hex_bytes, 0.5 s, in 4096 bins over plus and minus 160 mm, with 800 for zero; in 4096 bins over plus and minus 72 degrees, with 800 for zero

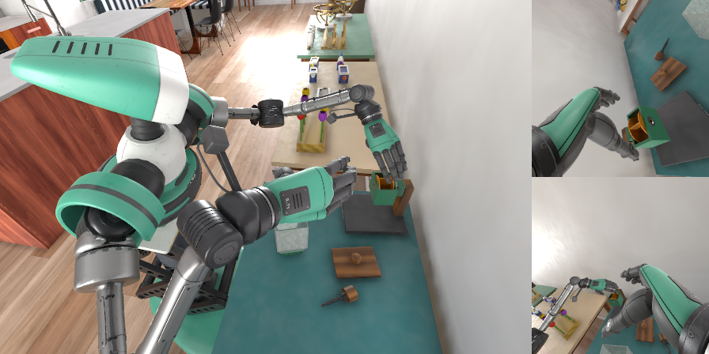R 52 308 341, 18 46 87, 98 -18 -11, 96, tips 15 -12 123, 21 106 124, 4 106 125, -13 107 122, -28 104 102. L 304 546 591, 37 92 -11, 0 11 99, 96, tips 15 12 123, 21 -106 124, 4 -106 125, -13 -106 122, -28 -102 104. Base. Camera 1512, -5 69 72, 100 8 0

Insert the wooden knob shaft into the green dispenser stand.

80080080080080080000080080080080080080080080080080080080080080080087D6D07C27FB8157F72C07FE74980D7FF8BE80880188680080187A80180789B847800800800
